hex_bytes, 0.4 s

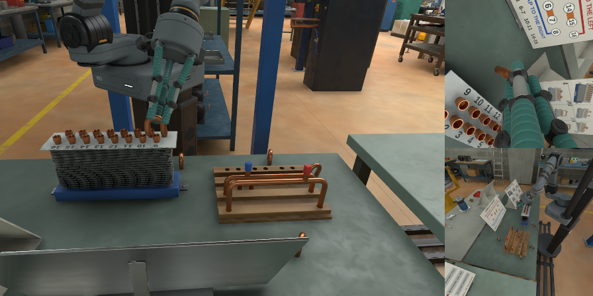R -122 238 542, -19 78 -59, 34 -52 -79, 17. Base. Camera 483, 2 49 87, 100 -3 0

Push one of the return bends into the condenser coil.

800800800800800800E5DA025598E6
